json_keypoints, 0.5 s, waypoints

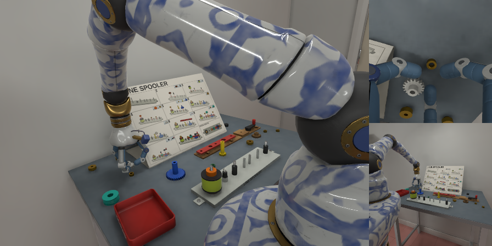R 568 -145 832, -1 0 -100, 59 81 0, 28, tips 0 -22 133, 19 11 132, -19 11 133. Base. Camera 131 288 1185, 43 -83 -35, -90 -43 -8
{"arm": {"points": [569.1, -145.2, 952.1, 554.4, -164.6, 832.2, 582.4, -126.0, 832.0], "thumb": [0.0, -21.6, 132.7], "index": [18.8, 11.1, 132.2], "middle": [-19.2, 10.7, 132.8]}, "base": [0.0, 0.0, 0.000]}

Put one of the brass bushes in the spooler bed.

{"arm": {"points": [567.0, -143.2, 920.3, 555.3, -161.4, 800.2, 581.3, -125.7, 800.4], "thumb": [0.0, -20.5, 132.7], "index": [17.6, 10.0, 132.3], "middle": [-18.1, 10.7, 132.8]}}
